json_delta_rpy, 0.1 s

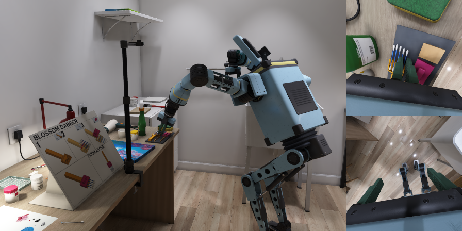R 363 43 298, 0 0 -100, 0 -100 0, 110. L 486 586 25, 34 24 -91, -74 -52 -42, 8. Base. Camera -957 1633 556, 76 -61 -23, -62 -78 -1

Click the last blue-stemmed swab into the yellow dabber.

{"left": {"grip": 0.15}}
